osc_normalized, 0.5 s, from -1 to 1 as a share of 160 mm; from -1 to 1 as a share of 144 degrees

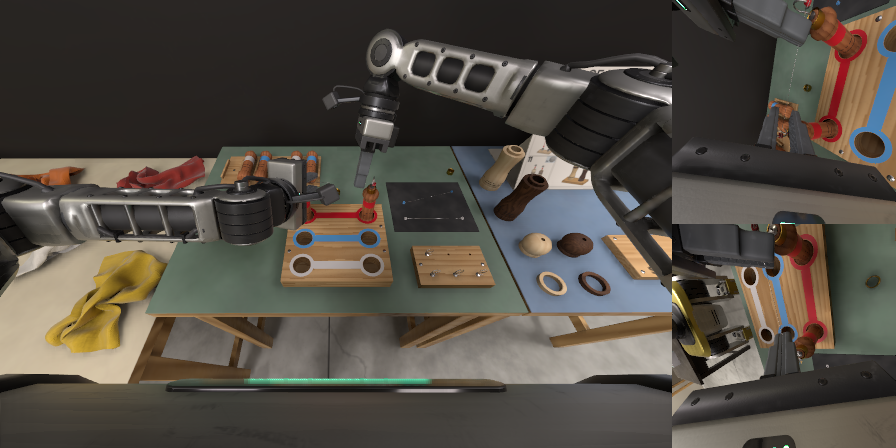R 450 -49 160, -42 18 -89, 90 1 -43, 0. L 448 52 158, 81 -29 -52, -52 5 -85, 16. Base. Head 0 55. Camera 112 0 487, 57 0 -82, 0 -100 0

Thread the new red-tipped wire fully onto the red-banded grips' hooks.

[0.000, 0.000, 0.000, 0.000, 0.000, 0.000, 1.00, -0.010, -0.012, -0.012, -0.020, -0.228, -0.016, 0.71, 0.000, 0.000, 0.000, 0.000, 0.000]
